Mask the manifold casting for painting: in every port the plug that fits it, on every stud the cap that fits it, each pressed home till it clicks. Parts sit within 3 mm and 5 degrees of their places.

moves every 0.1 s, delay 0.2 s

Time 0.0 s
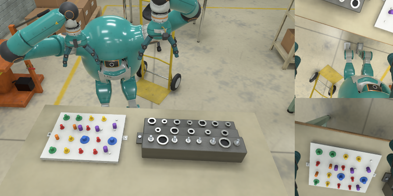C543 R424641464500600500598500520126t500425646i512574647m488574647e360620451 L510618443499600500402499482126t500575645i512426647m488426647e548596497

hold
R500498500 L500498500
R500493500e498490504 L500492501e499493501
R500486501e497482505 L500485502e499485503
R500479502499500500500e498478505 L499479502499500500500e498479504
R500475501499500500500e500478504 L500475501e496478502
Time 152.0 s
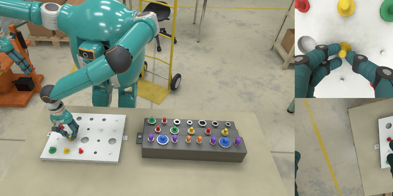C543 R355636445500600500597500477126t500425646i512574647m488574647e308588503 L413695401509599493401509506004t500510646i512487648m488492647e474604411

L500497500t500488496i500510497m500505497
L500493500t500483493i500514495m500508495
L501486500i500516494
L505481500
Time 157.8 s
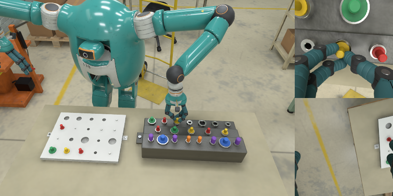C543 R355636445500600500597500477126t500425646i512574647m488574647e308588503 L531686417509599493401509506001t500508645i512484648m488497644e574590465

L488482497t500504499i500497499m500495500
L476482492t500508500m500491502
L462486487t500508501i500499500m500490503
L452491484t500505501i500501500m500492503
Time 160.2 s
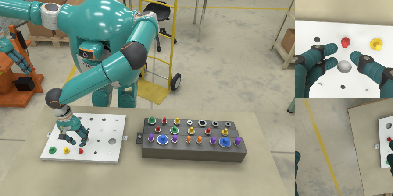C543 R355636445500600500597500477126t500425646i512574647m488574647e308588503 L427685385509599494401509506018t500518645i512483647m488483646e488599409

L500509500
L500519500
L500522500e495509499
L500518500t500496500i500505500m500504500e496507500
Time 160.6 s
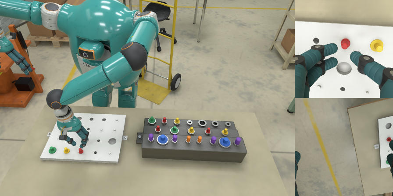C543 R355636445500600500597500477126t500425646i512574647m488574647e308588503 L427689385509599494401509506018t500518645i512483647m488483646e488601408

L500512501t500495500i500506500
L500508500t500495500i500506500m500505500
Lt500495500i500506499m500505500
L501502500t500495500i500506499m500505500
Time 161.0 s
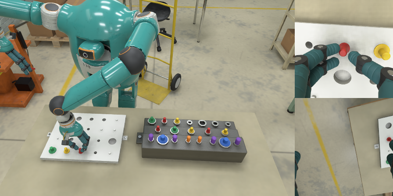C543 R355636445500600500597500477126t500425646i512574647m488574647e308588503 L427695385509599494401509506009t500514645i512488647m488487646e486604408

Lt500501500i500501500m500505500
Lt500501499m500505500
L500500500t500498499i500502499m500501500
L500497500t500491497i500506497m500503498
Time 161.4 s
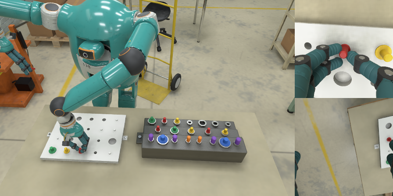C543 R355636445500600500597500477126t500425646i512574647m488574647e308588503 L427695385509599494401509506005t500513646i512489647m488493647e486604408

L500493500t500486495i500510496m500506496
L501486500t500484493i500514494m500509495
L505480502t500487494i500515494m500507497
L520477506i500516493
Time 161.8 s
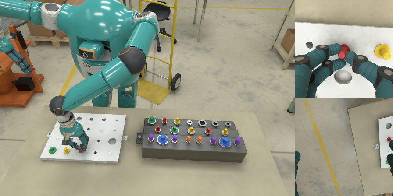C543 R355636445500600500597500477126t500425646i512574647m488574647e308588503 L428692385509599494401509506000t500508645i512488647m488498643e487602408

L537478511m500503499
L547481513
L549485514
L551486515
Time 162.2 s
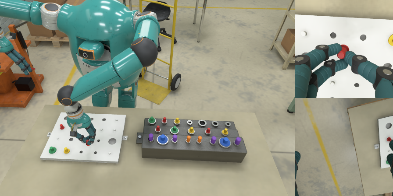C543 R355636445500600500597500477126t500425646i512574647m488574647e308588503 L441683389508599493401509506000t500508645i512488647m488499643e502593409

L550486515e548482514
L549486515e547482518
L551486515
L550487515
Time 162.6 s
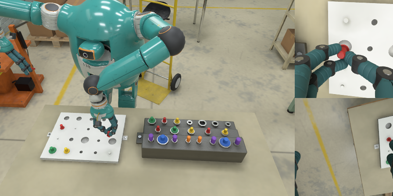C543 R355636445500600500597500477126t500425646i512574647m488574647e308588503 L464677395508599493401509506000t500508645i512488647m488499643e524585415

L551489515
L551493515
L552497515
L552499516
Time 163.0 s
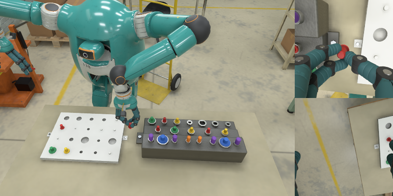C543 R355636445500600500597500477126t500425646i512574647m488574647e308588503 L486672401508599493401509506000t500508645i512488647m488499643e546583427

L553499516
L552499515
L551500515
L552501516
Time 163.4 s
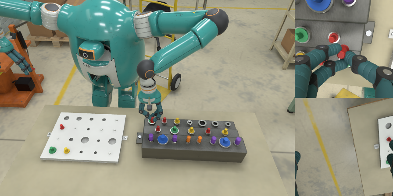C543 R355636445500600500597500477126t500425646i512574647m488574647e308588503 L509671408508599493401509506000t500508645i512488647m488499643e565586447

L553502516
L551504516
L550506515e514511549
L544506513t500489495i500517493e508510540
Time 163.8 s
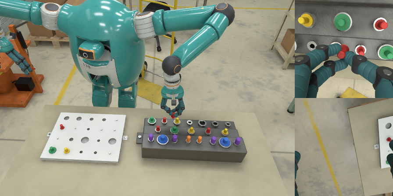C543 R355636445500600500597500477126t500425646i512574647m488574647e308588503 L532673415508599493401509506000t500508645i512488647m488499643e575589470

L535505510e504507530
L519504506501500499500e502504515
L506501501
hold
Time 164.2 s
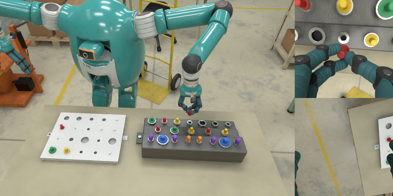C543 R355636445500600500597500477126t500425646i512574647m488574647e308588503 L547675419508599493401509506000t500508645i512489647m488499643e578593484

hold
L498510495499500499500
L497520490499500498500
L498519493
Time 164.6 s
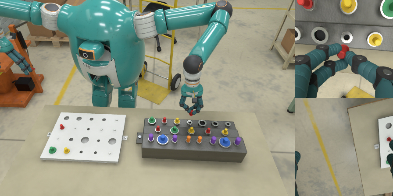C543 R355636445500600500597500477126t500425646i512574647m488574647e308588503 L547677418509599493401510506000t500508645i512489647m488499643e578592482

L500513497
L501510500
L500509500
L499508500
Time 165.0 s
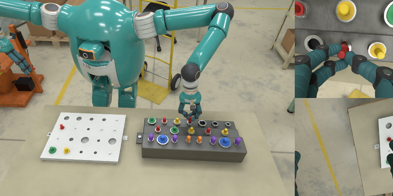C543 R355636445500600500597500477126t500425646i512574647m488574647e308588503 L547683416511599493401511506000t500508645i512489647m488499643e577591476

L500508500
L500508500
L500509501
Lt500490496i500517492
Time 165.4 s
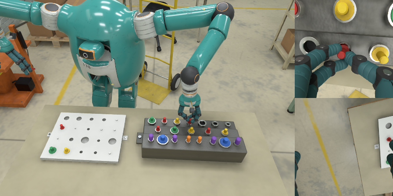C543 R355636445500600500597500477126t500425646i512574647m488574647e308588503 L546686416511599492401511506000t500508644i512489647m488499643e577591473

L501506500
hold
hold
L501500500
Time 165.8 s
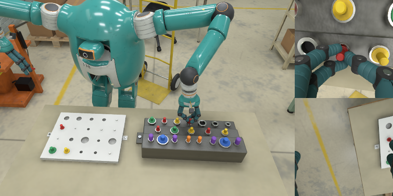C543 R355636445500600500597500477126t500425646i512574647m488574647e308588503 L546687416511599492401511506000t500507644i512489646m488499643e576591473

L501496500
L500497500
hold
hold
hold
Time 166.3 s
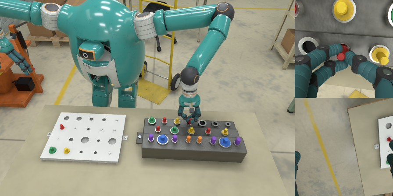C543 R355636445500600500597500477126t500425646i512574647m488574647e308588503 L546687416510599493401511506000t500508645i512490647m488500643e577591473

L500499500t500492497i500513495
Lt500497499i500504499m500501500
Lt500501500i500499500m500499500
L499496499t500502500i500498500m500498500
L500490500t500503500i500497499m500496500
L498484500t500499499i500501499m500500499
L488481498t500504500i500497500m500495501
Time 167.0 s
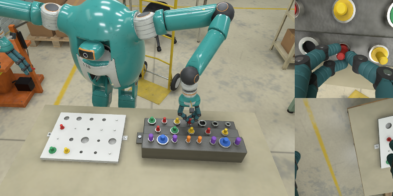C543 R355636445500600500597500477126t500425646i512574647m488574647e308588503 L546685416511599493401511506001t500510645i512487648m488498643e577591475

L476481495t500506500i500496500m500489502
L463486491m500488503
L453491489t500504500m500491502
L449495489m500495501
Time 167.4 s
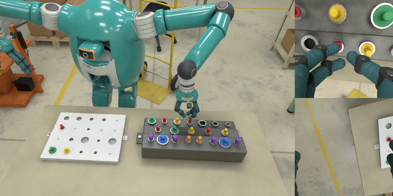C543 R355636445500600500597500477126t500425646i512574647m488574647e308588503 L539677414511599492401511506010t500515645i512484647m488491645e576590470

L448498489m500497501
L447500489
L447501489500500501500e470493451
L449501490e464494454
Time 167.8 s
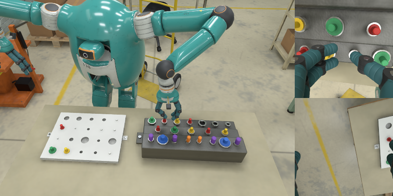C543 R355636445500600500597500477126t500425646i512574647m488574647e308588503 L516675410511599493401512506017t500518645i512483647m488484646e566587448

L449501489e462497457
L448504489e459499459
L448504489e456500463
L449505490e457501468
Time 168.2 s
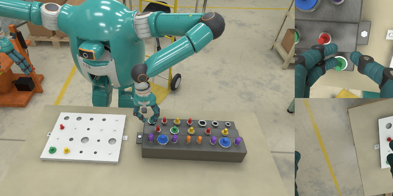C543 R355636445499600500597500477126t500425646i512574647m488574647e308588503 L494676405511599493401511506017t500518645i512483647m488484647e549586429

L448504489e456503472
L449505489e455504476
L449506490
L449505490499500501500
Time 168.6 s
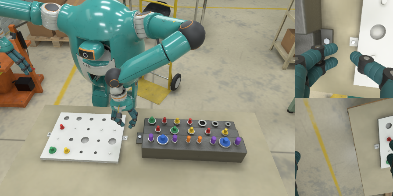C543 R355636445499600500597500477126t500425646i512574647m488574647e308588503 L471678401511599493401511506017t500518645i512483647m488484647e528587416

L448505489
L449505489
L449505490
L449505489500501501500e452510496
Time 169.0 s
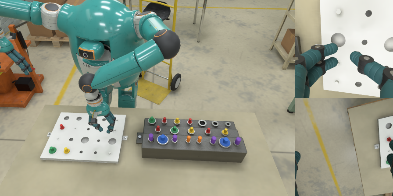C543 R355636445500600500597500477126t500425646i512574647m488574647e308588503 L448680397510599493401511506017t500518645i512483647m488484647e507592409

L449505489
L449504489
L449504490
L449505490
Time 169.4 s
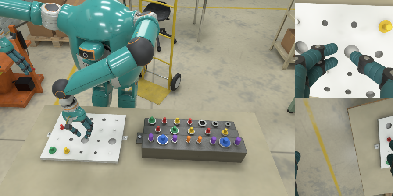C543 R355636445500600500597500477126t500425646i512574647m488574647e308588503 L426682392510599494401510507017t500518645i512483647m488484647e485598409

L450505490
L457504491
L466503492
L481502495
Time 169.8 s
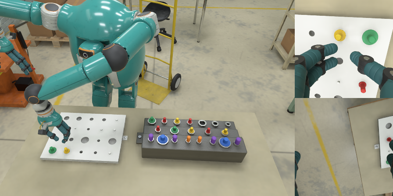C543 R355636445500600500597500477126t500425646i512574647m488574647e308588503 L403684388510599494401510507017t500518645i512483647m488484647e464606415

hold
L500499499
hold
L500502500
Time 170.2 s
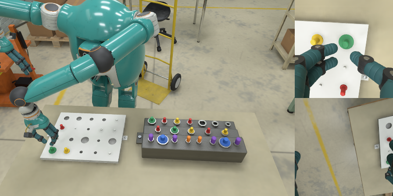C543 R355636445500600500597500477126t500425646i512574647m488574647e308588503 L397685387509599494401510507017t500518645i512483647m488484647e458609418

L499510500
L499518500
L500519500
L500517500t500496500i500505500m500504500
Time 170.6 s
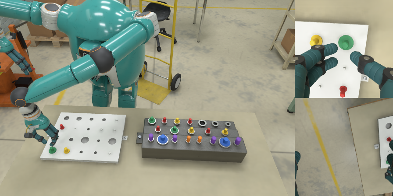C543 R355636445500600500597500477126t500425646i512574647m488574647e308588503 L396688387509599493401509507017t500518645i512483647m488484647e457611419

L500513500i500506500m500505500
L500510501t500496500i500506500m500505500
Lt500496500i500506500m500505500
Lt500496500i500501499m500505500
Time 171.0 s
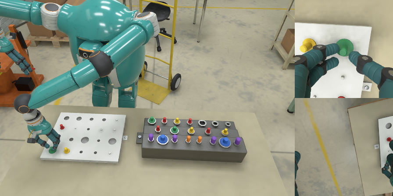C543 R355636445500600500597500477126t500425646i512574647m488574647e308588503 L396694387509599493401510507010t500514645i512487647m488487647e456615419

Lt500501500i500501499m500505500
Lm500505500
Lt500496498i500506498m500502498
L500497500t500489496i500510497m500505497
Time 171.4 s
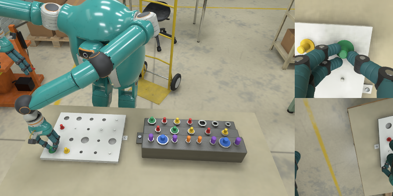C543 R355636445500600500597500477126t500425646i512574647m488574647e308588503 L396695387509599493401510507006t500513646i512488647m488492647e456615419

L500493500t500488496m500505497
L501486500i500510496
L505481501i500512495
L519477503i500514494m500502499
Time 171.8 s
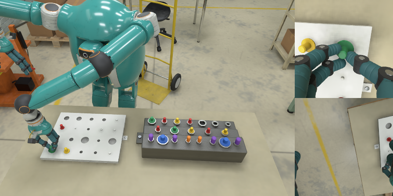C543 R355636445500600500597500477126t500425646i512574647m488574647e308588503 L396693387509599493401509507000t500510645i512488647m488498644e457613419

L535476506t500491496m500502499
L546482508t500490496i500514494m500503499
L550490510t500489495i500515494m500503499
L552493511t500488494i500516493m500504498e552478490
